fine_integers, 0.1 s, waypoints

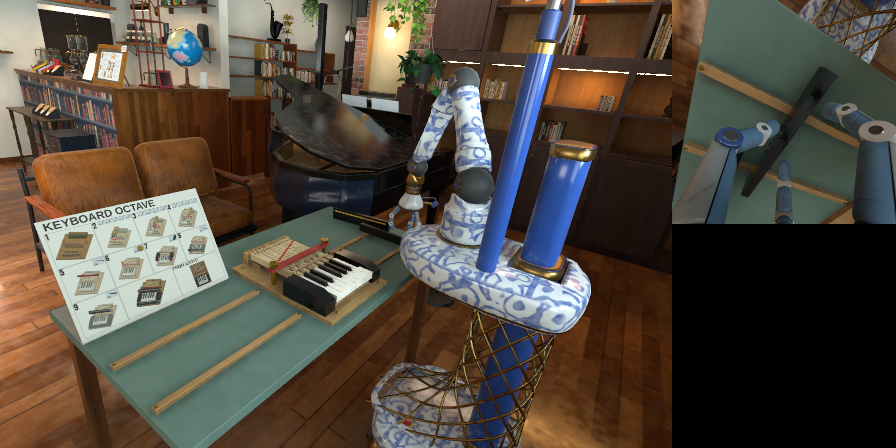R 325 -170 81, 1 0 -100, 3 100 0, 68, tips 0 -15 147, 49 28 146, -48 28 147. Base. Camera -254 1123 650, 54 -75 -38, -79 -60 8
32486,-17048,8079,521,31323,-45,6802,0,-1469,14692,4853,2762,14647,-4811,2770,14699,0,0,0

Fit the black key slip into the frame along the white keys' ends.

32559,-16908,7868,594,31327,-117,6813,0,-1348,14657,4893,2772,14646,-4789,2750,14697,-36,-32,1
